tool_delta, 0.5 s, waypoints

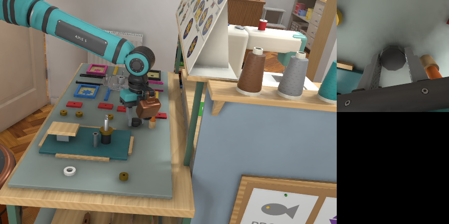R -50 587 1036, 0 100 0, 86 0 51, 39. Camera 620, 5 46 89, 99 -11 0

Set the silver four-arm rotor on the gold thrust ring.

R500500503500500500515
